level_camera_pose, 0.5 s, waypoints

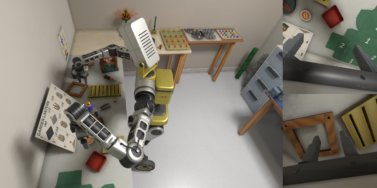R -435 1047 1015, 0 100 0, 98 0 -21, 44. L -234 786 394, 0 100 0, 30 0 -95, 110. Base. Camera 1925, 4 76 65, 100 -5 0
R391762504500600500598500479044 L442697349500600500530500405110 B500500500

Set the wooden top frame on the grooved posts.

R391770500500600500597500475044
